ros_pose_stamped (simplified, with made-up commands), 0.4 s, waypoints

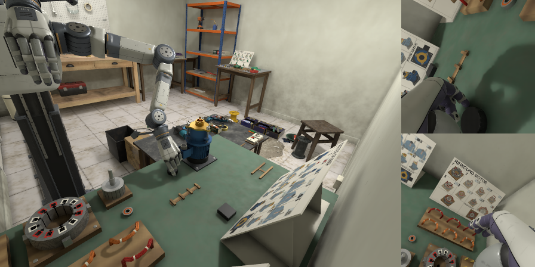R 440 115 430, 0 0 -100, 100 0 0, 96, tips 15 -12 123, 21 106 124, 4 106 125, -13 107 122, -28 104 102. L 463 421 20, 5 25 -97, -98 21 0, 38, tips 15 -10 124, 15 -83 126, 6 -43 74, -10 -41 66, -21 -39 59. Base. Camera 1022 130 537, -69 54 -48, 59 81 6
right_pose: {position: {x: 0.4399, y: 0.1151, z: 0.4297}, orientation: {x: -0.706, y: -0.708, z: -0.003, w: 0.000}}
right_gripper: {position: 0.0960}
right_thumb: {thumb_x: 0.0150, thumb_y: -0.0121, thumb_z: 0.1231}
right_index: {index_x: 0.0211, index_y: 0.1057, index_z: 0.1242}
right_middle: {middle_x: 0.0040, middle_y: 0.1063, middle_z: 0.1253}
right_ring: {ring_x: -0.0125, ring_y: 0.1067, ring_z: 0.1216}
right_little: {little_x: -0.0281, little_y: 0.1044, little_z: 0.1022}
left_pose: {position: {x: 0.4631, y: 0.4213, z: 0.0198}, orientation: {x: -0.623, y: 0.771, z: 0.084, w: 0.101}}
left_gripper: {position: 0.0379}
left_thumb: {thumb_x: 0.0152, thumb_y: -0.0103, thumb_z: 0.1245}
left_index: {index_x: 0.0152, index_y: -0.0829, index_z: 0.1257}
left_middle: {middle_x: 0.0059, middle_y: -0.0435, middle_z: 0.0738}
left_ring: {ring_x: -0.0101, ring_y: -0.0407, ring_z: 0.0660}
left_little: {little_x: -0.0212, little_y: -0.0391, little_z: 0.0594}
base: {forward: 0.0000, left: 0.0000, turn_left: 0.000}

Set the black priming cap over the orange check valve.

right_pose: {position: {x: 0.4400, y: 0.1152, z: 0.4296}, orientation: {x: -0.706, y: -0.708, z: -0.003, w: 0.000}}
right_ring: {ring_x: -0.0126, ring_y: 0.1067, ring_z: 0.1216}
left_pose: {position: {x: 0.4632, y: 0.4215, z: 0.0199}, orientation: {x: -0.623, y: 0.771, z: 0.084, w: 0.101}}
left_gripper: {position: 0.0267}
left_thumb: {thumb_x: 0.0151, thumb_y: -0.0189, thumb_z: 0.1245}
left_index: {index_x: 0.0152, index_y: -0.0751, index_z: 0.1258}
left_middle: {middle_x: 0.0059, middle_y: -0.0436, middle_z: 0.0734}
left_ring: {ring_x: -0.0101, ring_y: -0.0407, ring_z: 0.0661}
left_little: {little_x: -0.0212, little_y: -0.0389, little_z: 0.0592}
base: {forward: 0.0001, left: 0.0000, turn_left: 0.000}
